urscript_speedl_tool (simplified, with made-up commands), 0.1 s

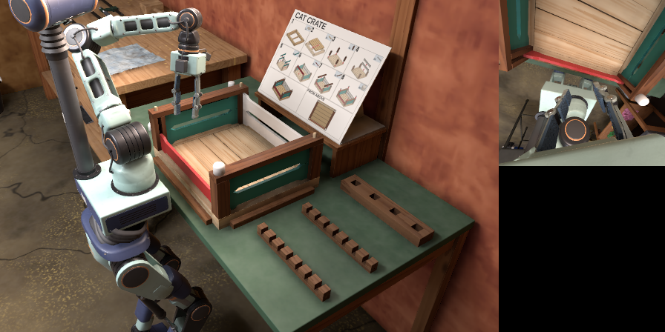R -202 705 1290, -9 97 -24, 92 -1 -39, 53. Base. Camera 1001, 0 58 81, 100 0 0

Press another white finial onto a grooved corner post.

speedl(in_tool([0.160, -0.204, -0.038, -0.02, -0.09, -0.04]), a=5)
rq_move(157)
set_base([0.000, 0.000, 0.00])
